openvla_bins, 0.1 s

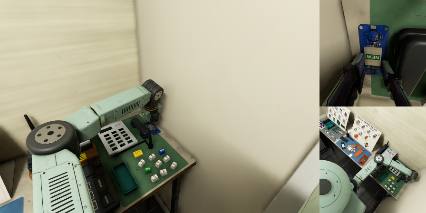R -50 88 809, -8 61 78, -81 42 -41, 29. Base. Head -36 33. Camera 1338, 0 -84 -55

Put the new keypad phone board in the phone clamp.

128 126 127 128 128 128 54 128 128 128 128 128
